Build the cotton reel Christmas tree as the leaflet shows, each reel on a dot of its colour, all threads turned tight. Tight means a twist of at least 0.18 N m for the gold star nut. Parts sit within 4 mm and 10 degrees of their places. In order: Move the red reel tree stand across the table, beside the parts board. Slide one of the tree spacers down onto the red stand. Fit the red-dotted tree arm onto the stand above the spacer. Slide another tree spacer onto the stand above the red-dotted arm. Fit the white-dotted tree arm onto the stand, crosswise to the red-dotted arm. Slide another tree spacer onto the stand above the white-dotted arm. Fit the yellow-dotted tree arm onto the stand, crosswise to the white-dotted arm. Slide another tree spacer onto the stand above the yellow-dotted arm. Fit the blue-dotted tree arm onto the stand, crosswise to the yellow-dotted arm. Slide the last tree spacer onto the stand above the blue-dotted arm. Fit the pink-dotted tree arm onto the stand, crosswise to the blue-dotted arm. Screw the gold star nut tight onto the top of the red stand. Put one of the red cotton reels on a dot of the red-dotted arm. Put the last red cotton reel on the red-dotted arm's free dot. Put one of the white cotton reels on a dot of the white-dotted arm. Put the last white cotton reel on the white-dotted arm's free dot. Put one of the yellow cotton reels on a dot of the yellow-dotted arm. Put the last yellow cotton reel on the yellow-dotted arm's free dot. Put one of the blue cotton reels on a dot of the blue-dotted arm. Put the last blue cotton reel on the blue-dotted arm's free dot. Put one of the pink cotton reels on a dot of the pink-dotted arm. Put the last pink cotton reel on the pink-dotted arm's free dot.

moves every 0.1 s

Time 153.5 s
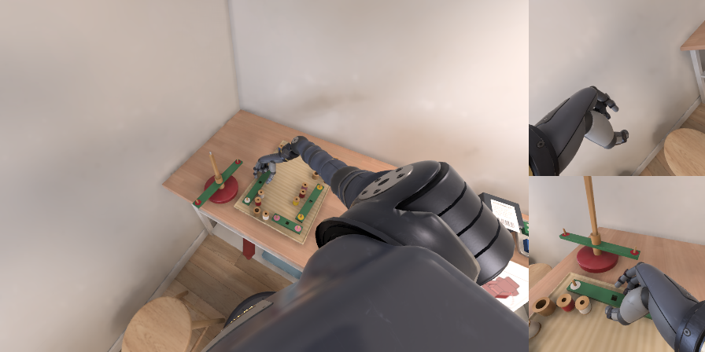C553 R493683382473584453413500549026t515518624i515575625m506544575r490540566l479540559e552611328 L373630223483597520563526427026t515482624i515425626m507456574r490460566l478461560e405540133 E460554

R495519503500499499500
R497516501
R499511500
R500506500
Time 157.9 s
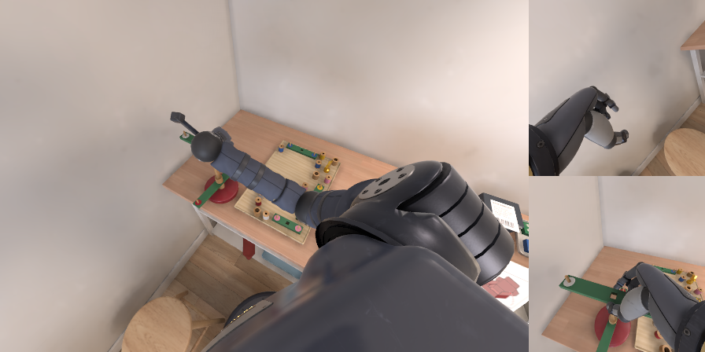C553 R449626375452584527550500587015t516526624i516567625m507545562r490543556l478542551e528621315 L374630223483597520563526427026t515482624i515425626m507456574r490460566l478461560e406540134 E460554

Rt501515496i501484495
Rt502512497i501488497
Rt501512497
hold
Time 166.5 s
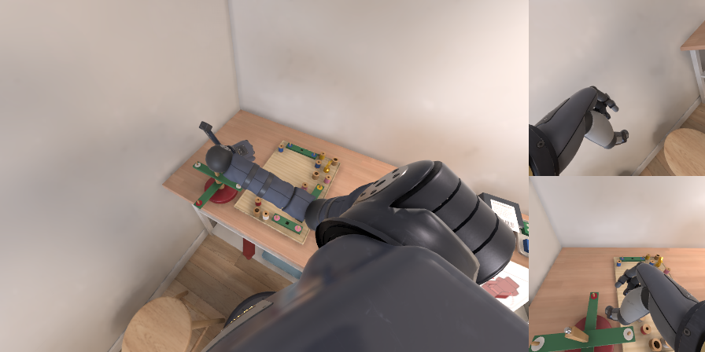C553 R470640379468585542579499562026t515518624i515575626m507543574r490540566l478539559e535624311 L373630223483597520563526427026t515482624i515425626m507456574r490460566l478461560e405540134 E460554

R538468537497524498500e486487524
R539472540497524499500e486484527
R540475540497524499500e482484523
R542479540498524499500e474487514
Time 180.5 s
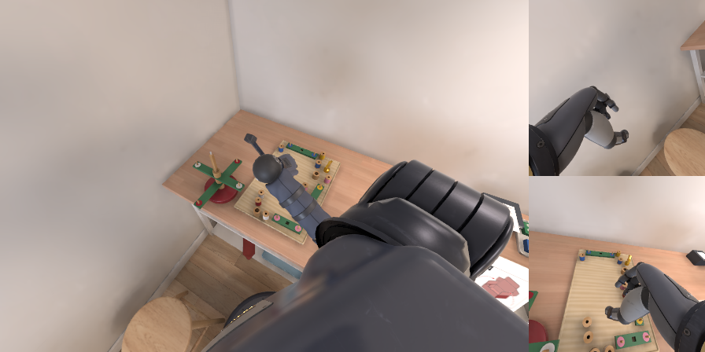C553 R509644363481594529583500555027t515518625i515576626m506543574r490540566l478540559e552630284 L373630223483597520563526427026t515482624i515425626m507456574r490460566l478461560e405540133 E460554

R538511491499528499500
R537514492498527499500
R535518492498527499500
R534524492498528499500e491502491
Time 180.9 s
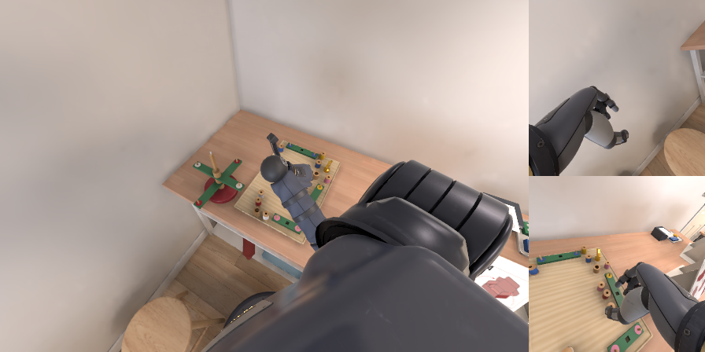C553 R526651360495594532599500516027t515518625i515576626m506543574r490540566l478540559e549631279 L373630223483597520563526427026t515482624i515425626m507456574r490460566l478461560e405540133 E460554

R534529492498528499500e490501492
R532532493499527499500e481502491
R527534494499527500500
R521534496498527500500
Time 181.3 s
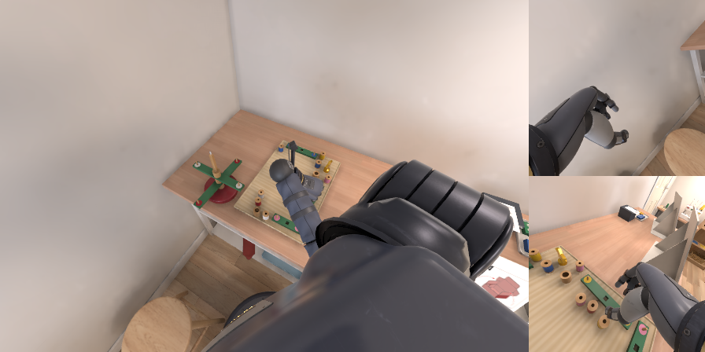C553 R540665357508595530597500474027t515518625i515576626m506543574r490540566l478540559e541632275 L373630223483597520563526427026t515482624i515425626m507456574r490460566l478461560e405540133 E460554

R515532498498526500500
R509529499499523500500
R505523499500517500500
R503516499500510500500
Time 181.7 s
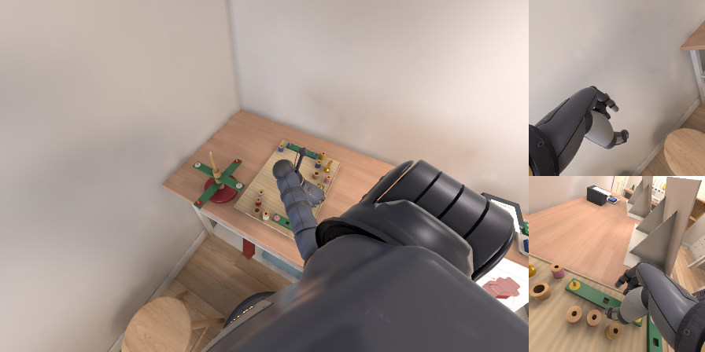C553 R544677356517595524584499446027t515518625i515576626m506543574r490540566l478540559e533632280 L373630223483597520563526427026t515482624i515425626m507456574r490460566l478461560e406540133 E460554

R501507499500504500500
hold
R500500500
hold
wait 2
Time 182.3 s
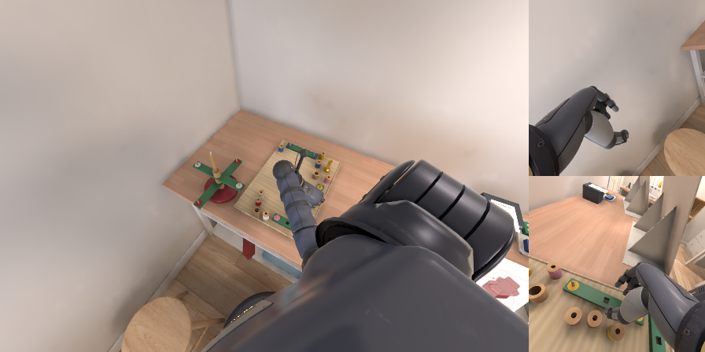C553 R544678356517596524583499444027t515518625i515576626m506543574r490540566l478540559e532632280 L373630223483597520563526427026t515482624i515425626m507456574r490460566l478461560e405540133 E460554

hold
R500506500
R500513501500500501500
R500518501
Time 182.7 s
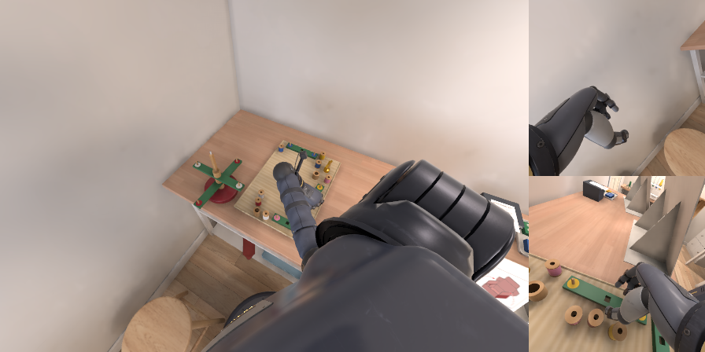C553 R544682356517596524583500444027t515518625i515576626m506543574r490540566l478540559e532632281 L373630223483597520563526427026t515482624i515425626m507456574r490460566l478461560e405540133 E460554

R500519501e502500503
R500516501
R500511500
R500505500
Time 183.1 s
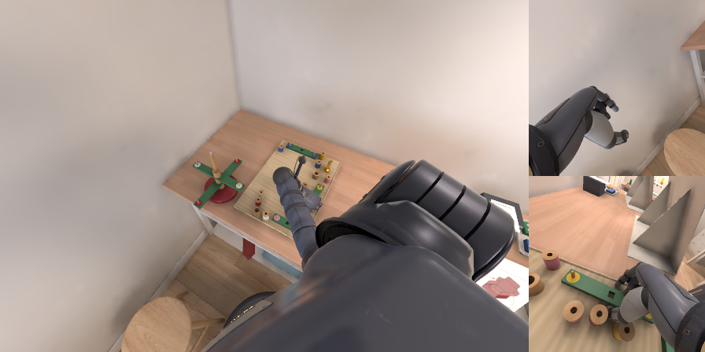C553 R544688356516596524583500444027t515518625i515576626m506543574r490540566l478540559e532632282 L373630223483597520563526427026t515482624i515425626m507456574r490460566l478461560e405540133 E460554

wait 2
Ri500499499
Rt500505499i500493499
Rt500505500
Rt500505500
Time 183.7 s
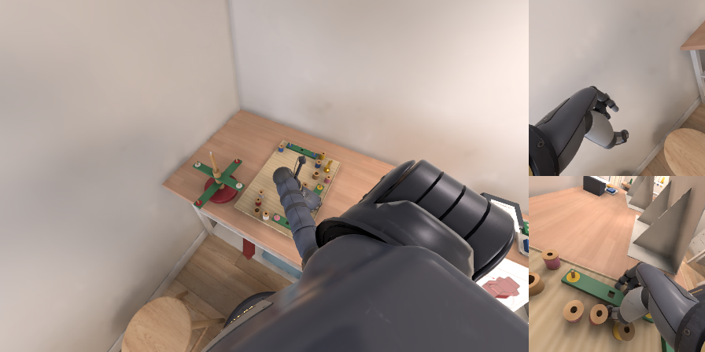C553 R544688356516596524583500444022t515520624i515571625m506543574r490540566l478540559e532632282 L373630223483597520563526427026t515482624i515425626m507456574r490460566l478461560e405540133 E460554

Rt500504500i500496500
Rt500505500i500496501
Rt499505500
Rt499505500i500495500
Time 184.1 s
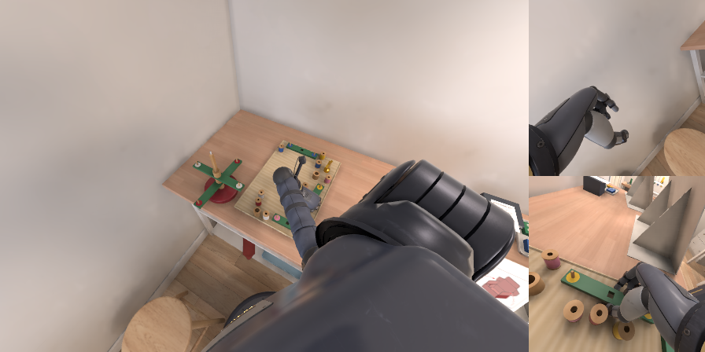C553 R544688356516596524583500444018t516523625i515568626m506543574r490540566l478540559e532632282 L373630223483597520563526427026t515482624i515425626m507456574r490460566l478461560e405540133 E460554

Rt500506498i501493498
Rt501516496i503484495m500500498r500501498l501500499
Rt502526492i504475491m500500497r500500497l501500497
Rt502529491i504474490m500500497
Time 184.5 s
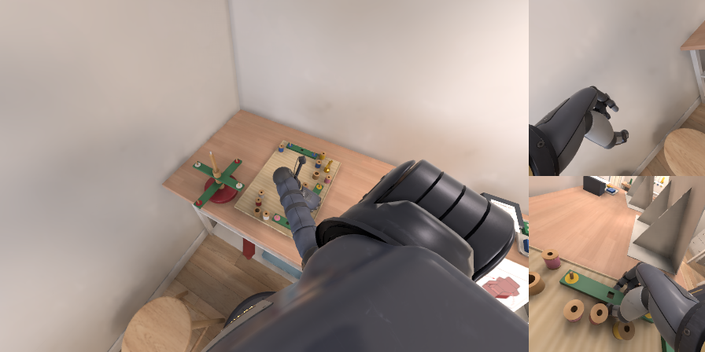C553 R544688356516596524583500444016t516524624i516565625m506544572r490540564l479540558e532632282 L373630223483597520563526427026t515482624i515425626m507456574r490460566l478461560e406540133 E460554

Rm500500497r500500497
R501499500m500500497r500500497l500500498
R500491500m500500497l500500498
R498480500500498500500t502521494i502481494m500500497r500500497l500501498
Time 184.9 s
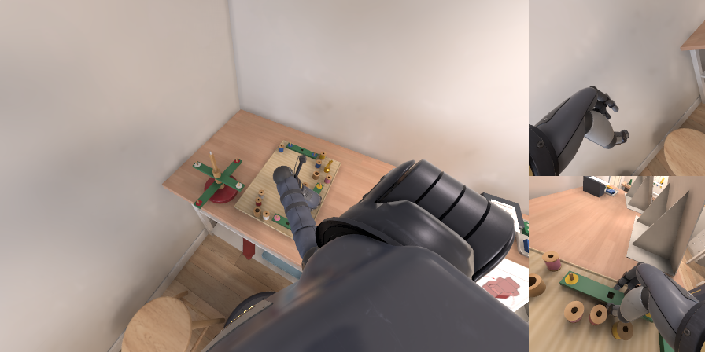C553 R544686356516596524583500445015t515524624i516565625m507544568r491540561l479540555e532632281 L373630223483597520563526427026t515482624i515425626m507456574r490460566l478461560e405540133 E460554

R491465499500492500500t502513497i501489497m500500497l500501498
R484454499500486500500m500500497r500501497l500501498
R478449498500480500500t501516496i502485495m500500497l500501498e511501491
R474447498500476500500t501519495i503482494m500500497l500501498
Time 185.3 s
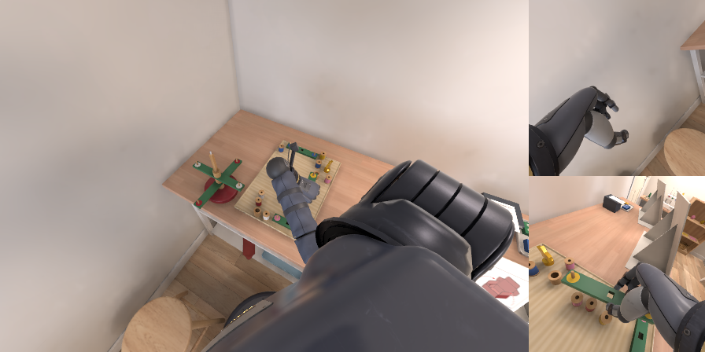C553 R536665356510596527594500467015t516524624i515566625m507544565r491541558l478541552e535632277 L373630223483597520563526427026t515482624i515425626m507456574r490460566l478461560e406540133 E460554

R471449499500473500500t501521494i503479493m500501498r499501499e506500495
R469453500500472500500t502524493i504477492e498500496
R468459501500472500500t502526492i504475491r499501499e498500499
R468464502500471500500t503528491i505474490r500501499e502500504
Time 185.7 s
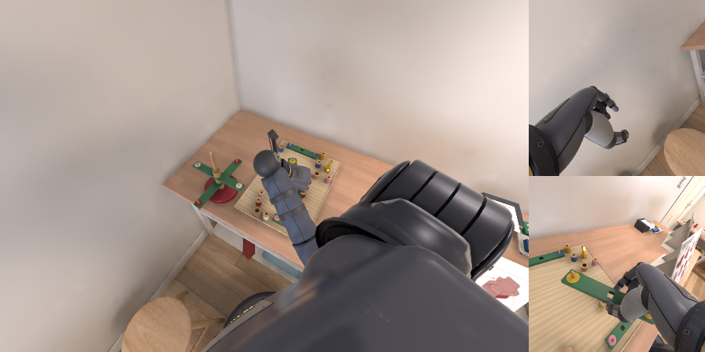C553 R522645356497596529600500508015t516525624i515566625m507545563r490541557l478542551e536632276 L373630223483597520563526427026t515482624i515425626m507456574r490460566l478461560e406540133 E460554

R468471503500471500500e505499507
R468477503500472500500t502527491r500502499e507499510
R469481504501472500500
R469484505500472501500
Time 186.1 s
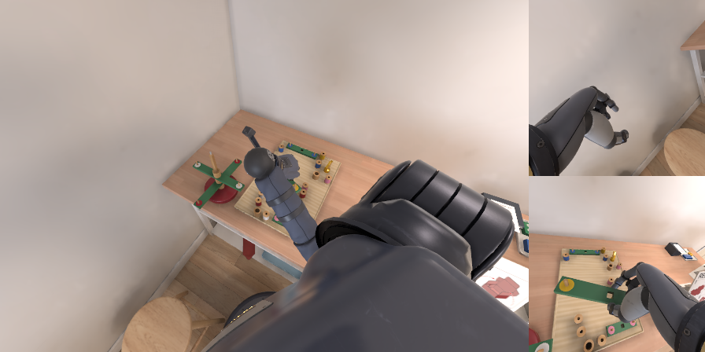C553 R509636356487596526589500545014t513526624i521566626m507545563r490543556l478542551e538632280 L373630223483597520563526427026t515482624i515425626m507456574r490460566l478461560e405540133 E460554

R469487505500472501500t506526492i499473489
R470489505500472500500
R472491506500472500500t508526491e510498516
R473491506500472501500e513497519
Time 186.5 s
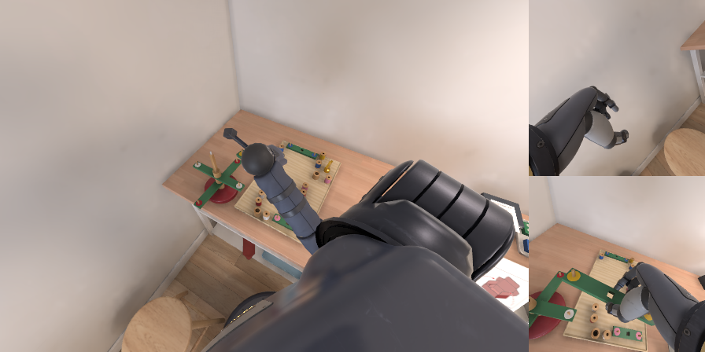C553 R493631359477596516557500582015t518525624i515566625m507545563r490543556l478542551e541631286 L373630223483597520563526427026t515482624i515425626m507456574r490460566l478461560e406540133 E460554

R474491506500472501500e515495523
R474491507500472501500e513494523
R475491507500472501500t500527491i505474490e509494521
R476490508500472501500
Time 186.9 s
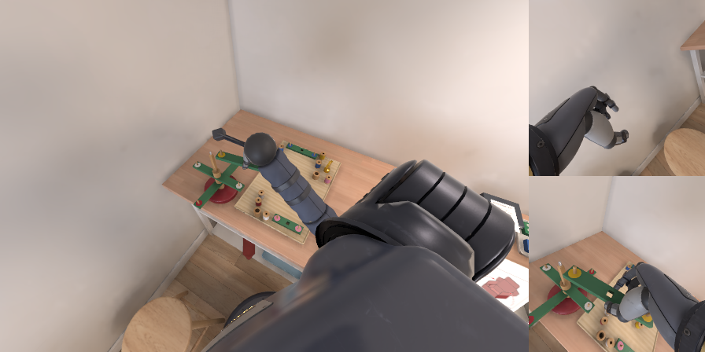C553 R481627361472596505518500598015t519525624i518566626m507545563r490543556l478542551e545629296 L373630223483597520563526427026t515482624i515425626m507456574r490460566l478461560e405540133 E460554

R477491509500472501500
R477492510500472501500
R477492511500472501500i499472488
R476493513500472501500
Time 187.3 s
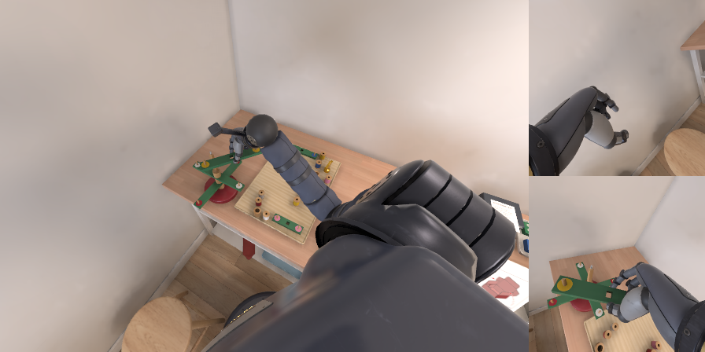C553 R471623364472596492474500597013t514526624i529564626m507545563r490543556l478542551e546625307 L373630223483597520563526427026t515482624i515425626m507456574r490460566l478461560e405540133 E460554

R475495515500472501500
R475497516500472501500t510526491i488473487
R474498518500472501500t515526491i487473487
R474500519500473501500t517526491i490472487
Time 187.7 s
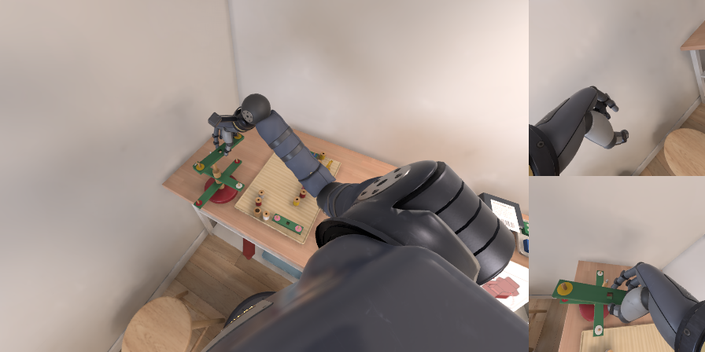C553 R459622371478596481436500577015t516524624i520565625m507545563r490543556l478542551e543618320 L373630223483597520563526427026t515482624i515425626m507456574r490460566l478461560e405540133 E460554

R474502520500474500500t515528490i498473489
R476504519500476500500t506529490i501476490
R482507515500482501500t498529490i503478492
R489509509500488501500t493527491
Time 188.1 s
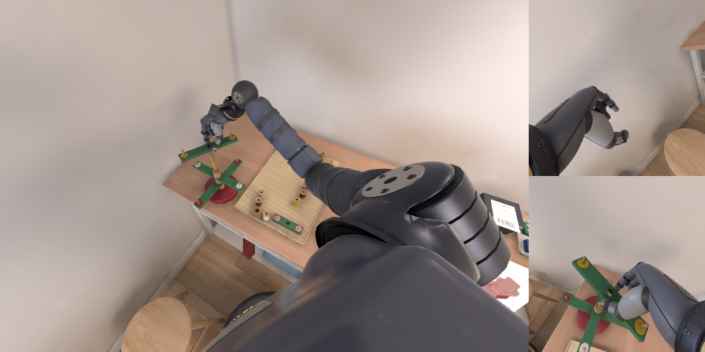C553 R451625377485596475415500552014t528526624i515564625m507545563r490543556l478542551e535610330 L373630223483597520563526427026t515482624i515425626m507456574r490460566l478461560e406540133 E460554

R495505504
R499501501500499500500t493526492i505476491
Rt493518495i503481494m500501499
Rt493511498i501488497
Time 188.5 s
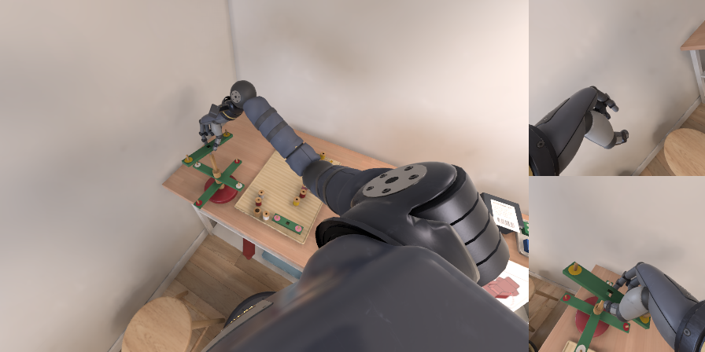C553 R450626378486596475413500550015t521525624i516566626m507545563r490543556l478542551e533609331 L373630223483597520563526427026t515482624i515425626m507456574r490460566l478461560e405540133 E460554

Ri499487496
Rt499512497
hold
hold
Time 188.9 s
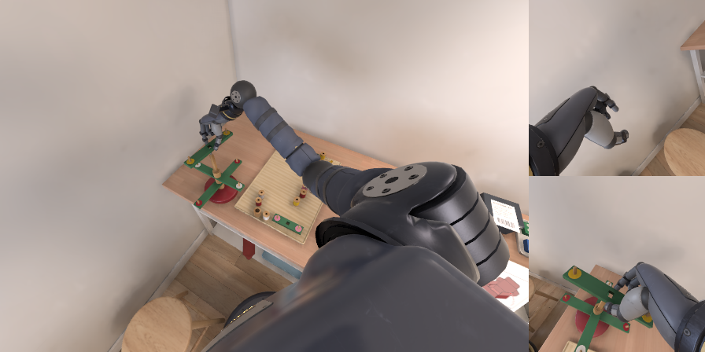C553 R450626378485596475413500550016t518524625i515566626m507546562r490543556l478542551e534609331 L373630223483597520563526427026t515482624i515425626m507456574r490460566l478461560e405540133 E460554

hold
R499501499501497501500
R499502499502495502500
R499503499502494502500
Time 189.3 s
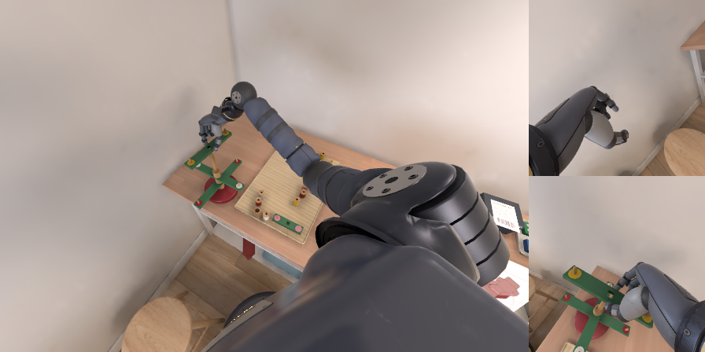C553 R449626378485596476411498545016t519524625i515566626m507546562r490543556l478542551e534609331 L373630223483597520563526427026t515482624i515425626m507456574r490460566l478461560e405540133 E460554

R499503499502494501500t499513497
R499506498502496501500
R500509499502498501500
R500512499
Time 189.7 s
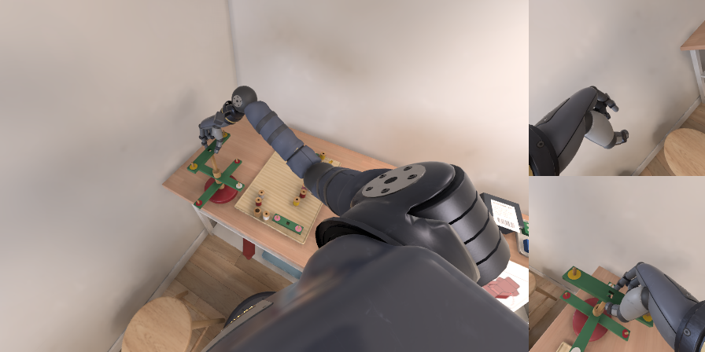C553 R449630378485596477409495540016t518524624i515566626m507546562r490543556l478542551e534610330 L373630223483597520563526427026t515482624i515425626m507456574r490460566l478461560e405540133 E460554

R500513500
R500514500
R500516500
R500526500
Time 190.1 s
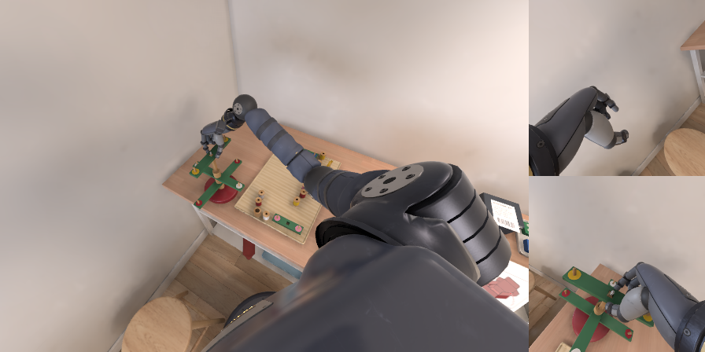C553 R449637378485596477409495540016t518524624i515566626m507546562r490543556l478542551e535612329 L373630223483597520563526427026t515482624i515425626m507456574r490460566l478461560e405540133 E460554

R500535500t498513497i502487496
R501538499500501500500
R501535499t499516496i503484495
R500526500500501500500t500514497i502485496
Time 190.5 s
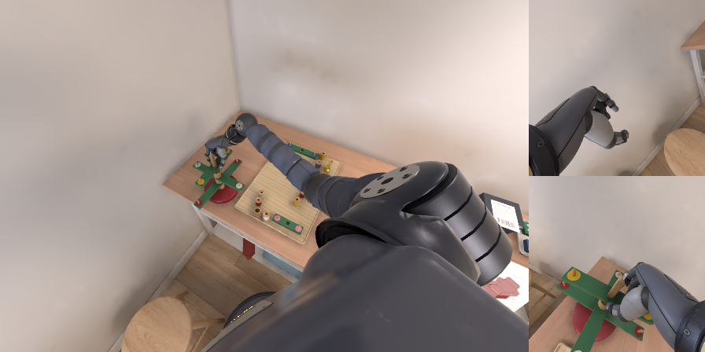C553 R449651377485596477409495541016t516525624i515567626m507546562r490543556l478542551e535615325 L373630223483597520563526427026t515482624i515425626m507456574r490460566l478461560e405540133 E460554

R501516500t501516496i503482495
R501507499t501514497i503484496
Rt500512497i502486496
hold
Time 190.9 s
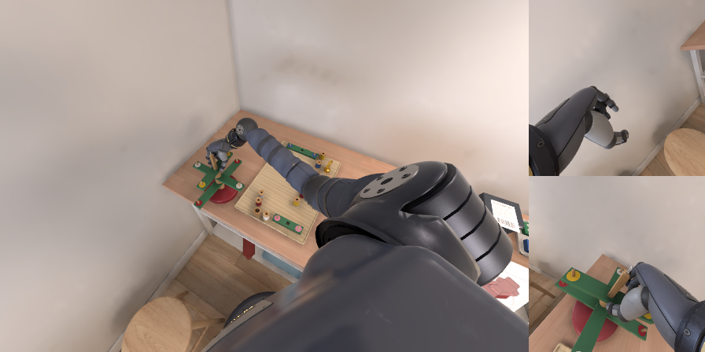C553 R449655377484596477409495542016t516525624i515567626m507546562r490543556l478542551e534616324 L373630223483597520563526427026t515482624i515425626m507456574r490460566l478461560e405540133 E460554

hold
R500499500
R501498500500501500500
R501498500500505500500
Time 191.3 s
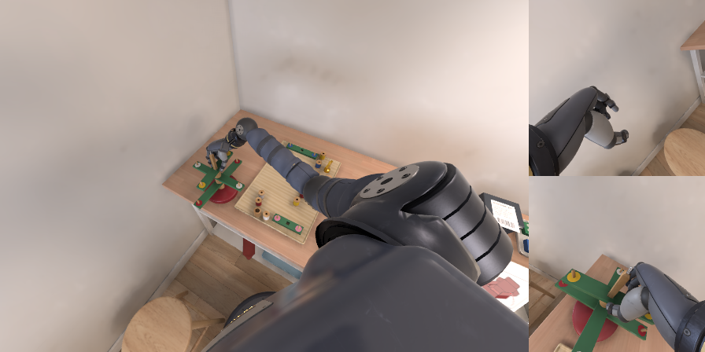C553 R449655377484596478410495543016t516525624i515567626m507546562r490543556l478542551e534616324 L373630223483597520563526427026t515482624i515425626m507456574r490460566l478461560e405540133 E460554

R501499500500508500500
R501500499500506500500
hold
R500501500t501513497i503485496
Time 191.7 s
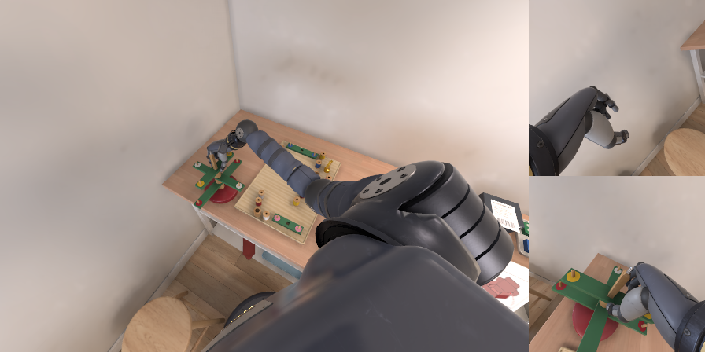C553 R449655377483596479413495550016t515525624i515567626m507546562r490543556l478542551e535617322 L373630223483597520563526427026t515482624i515425626m507456574r490460566l478461560e405540133 E460554

Rt501516496i503482494
Rt500512497i502486496
hold
Rt501512497
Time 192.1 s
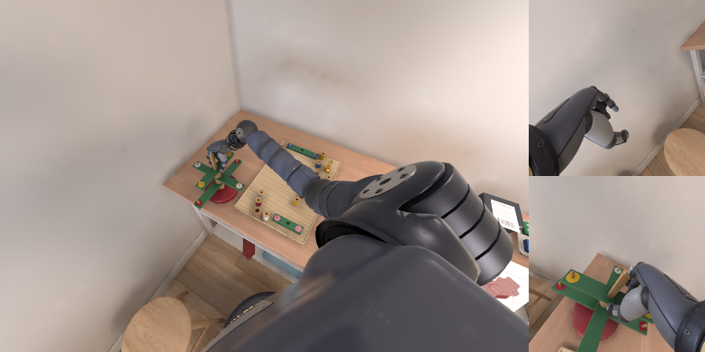C553 R449656377483596479413496549016t515524624i515566625m507546562r490543556l478542551e535617322 L373630223483597520563526427026t515482624i515425626m507456574r490460566l478461560e405540133 E460554

hold
Rt500506499i501493499
R501499500t500501500i500501500
Rt500499500i500501500
Rt500497500i500502500
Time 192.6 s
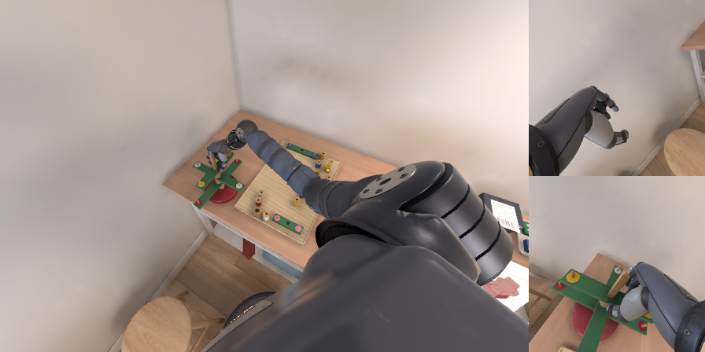C553 R449655377483596479413496549018t515524624i515568626m507546562r490543556l478542551e535617322 L373630223483597520563526427026t515482624i515425626m507456574r490460566l478461560e405540133 E460554

Rt500496500i500503500
Rt500494500i500507500m500499503r500499502l500499501
Rt500497500m500498507r500496503l500499503
Rt500498500m500498508r500499505l500499503
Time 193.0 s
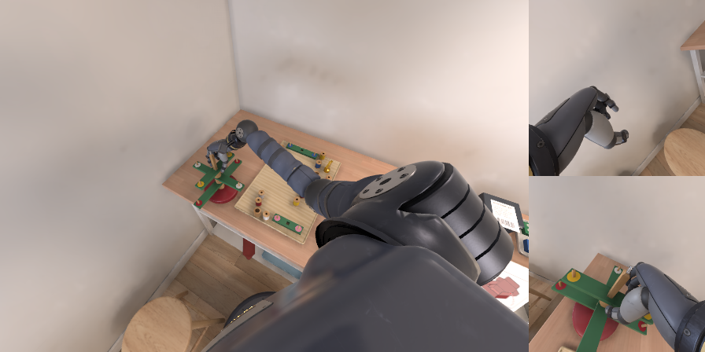C553 R449655377483596479413496549026t515518624i515574626m507544565r490542557l478541552e535617322 L373630223483597520563526427026t515482624i515425626m507456574r490460566l478461560e405540133 E460554

Rm500499507r500499503l501498506
Rm499500505r500501505
R500496500m499500504r500499505l500500503
R500490500r500499505l500500502
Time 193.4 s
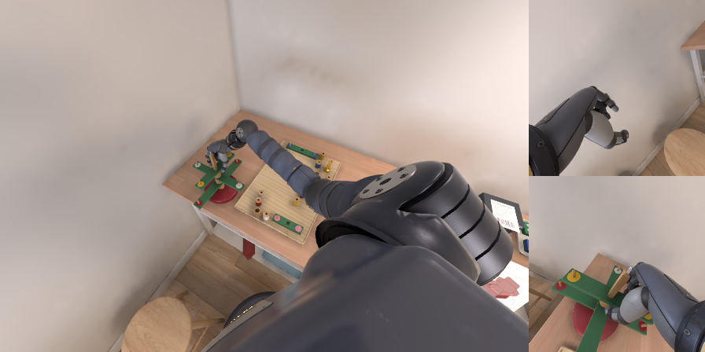C553 R449655377483596479413496549027t515518624i515576626m506543573r490541563l479539558e535617322 L373630223483597520563526427026t515482624i515425626m507456574r490460566l478461560e405540133 E460554

R503482502500503500500i500499500r500500502
R508475506499508500500r500500501
R515471512499514501500
R522472518498520501500
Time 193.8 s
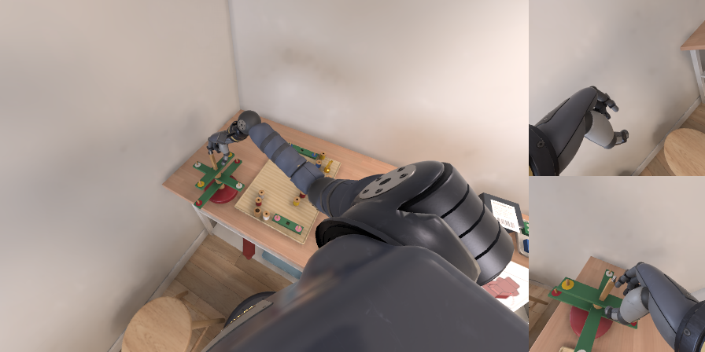C553 R453645380480596480420495560026t515518624i515576626m506543574r490540566l478539559e538616323 L373630223483597520563526427026t515482624i515425626m507456574r490460566l478461560e406540133 E460554

R526475520497525502500
R528479520498527502500e507505492
R528483519498527502500
R528487518498527502500
